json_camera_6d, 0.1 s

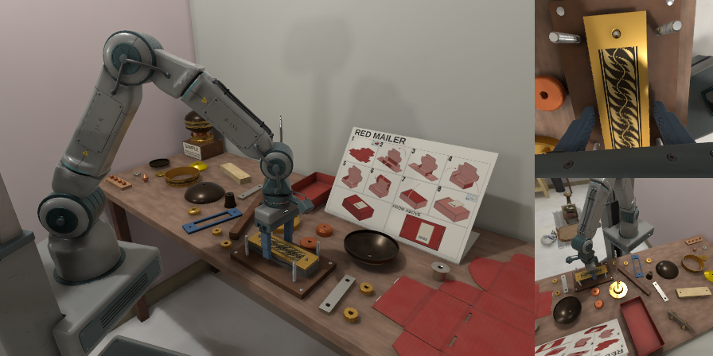R 26 167 818, 2 92 40, -67 31 -68, 70. Base. Camera 528, -3 -92 -40
{"arm": {"position": [0.026, 0.167, 0.818], "rotation": [0.744, 0.254, -0.618, -0.668, 0.313, -0.676], "gripper": 0.070}, "base": [0.000, 0.000, 0.000]}

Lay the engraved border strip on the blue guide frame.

{"arm": {"position": [0.026, 0.167, 0.818], "rotation": [0.744, 0.253, -0.618, -0.667, 0.313, -0.676], "gripper": 0.030}, "base": [0.000, 0.000, 0.000]}
